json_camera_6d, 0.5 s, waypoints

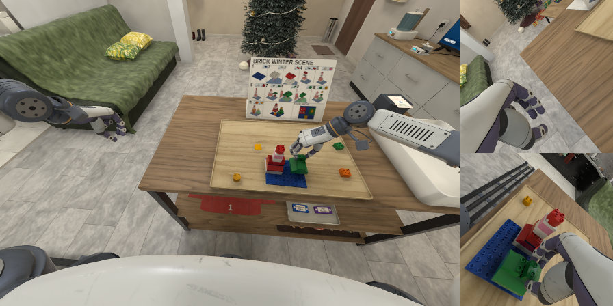R 284 12 607, 0 62 78, -99 -8 6, 25, tips 14 28 124, 24 68 125, 5 68 125, -10 43 56, -22 42 51. L -391 -62 530, 0 62 78, -26 76 -60, 16, tips 15 -31 124, 24 -62 126, 6 -62 125, -10 -40 66, -22 -39 60. Base. Head 5 51. Camera 1365, 0 -63 -78
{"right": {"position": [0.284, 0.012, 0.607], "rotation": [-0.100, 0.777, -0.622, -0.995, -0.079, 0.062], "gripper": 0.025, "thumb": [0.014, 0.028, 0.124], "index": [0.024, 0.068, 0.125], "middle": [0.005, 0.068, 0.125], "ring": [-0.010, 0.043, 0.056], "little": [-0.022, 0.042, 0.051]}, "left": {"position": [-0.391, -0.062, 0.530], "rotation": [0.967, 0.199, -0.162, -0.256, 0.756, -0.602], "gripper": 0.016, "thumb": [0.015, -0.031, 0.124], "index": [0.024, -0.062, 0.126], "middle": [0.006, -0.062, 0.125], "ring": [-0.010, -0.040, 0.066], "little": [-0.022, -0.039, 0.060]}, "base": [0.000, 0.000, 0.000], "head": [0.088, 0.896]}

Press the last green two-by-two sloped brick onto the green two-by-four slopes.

{"right": {"position": [0.282, 0.020, 0.611], "rotation": [-0.101, 0.776, -0.622, -0.995, -0.079, 0.063], "gripper": 0.011, "thumb": [0.020, 0.068, 0.105], "index": [0.021, 0.046, 0.117], "middle": [0.005, 0.047, 0.116], "ring": [-0.010, 0.044, 0.055], "little": [-0.021, 0.042, 0.051]}, "left": {"position": [-0.391, -0.062, 0.529], "rotation": [0.967, 0.198, -0.162, -0.256, 0.757, -0.602], "gripper": 0.016, "thumb": [0.015, -0.032, 0.124], "index": [0.024, -0.062, 0.126], "middle": [0.006, -0.063, 0.126], "ring": [-0.010, -0.040, 0.066], "little": [-0.021, -0.039, 0.060]}, "base": [0.000, 0.000, 0.000], "head": [0.089, 0.896]}
